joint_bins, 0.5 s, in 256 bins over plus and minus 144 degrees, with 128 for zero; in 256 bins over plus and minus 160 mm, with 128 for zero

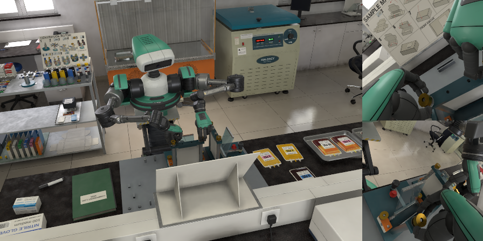R joints 95 21 -74 76 117 -86 -62, 480 27 228, -1 0 -100, -48 88 0, 24, tips 15 27 124, 24 67 126, 6 66 125, -10 40 63, -21 39 58. L joints 106 63 -87 126 65 -82 69, 480 177 228, 0 -1 -100, -100 -7 0, 24, tips 15 -26 124, 24 -66 125, 7 -66 125, -10 -40 64, -21 -39 58. Torso joints 239. Base. Camera 1816 -171 1187, -84 15 -52, 21 98 -4

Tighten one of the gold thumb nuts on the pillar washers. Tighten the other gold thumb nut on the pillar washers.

132 140 122 149 112 150 175 17 129 138 126 128 123 126 128 123 126 128 128 123 128 129 124 125 134 130 121 151 147 74 17 129 118 125 127 133 127 127 134 126 128 128 123 129 127 124 127 128 128 128
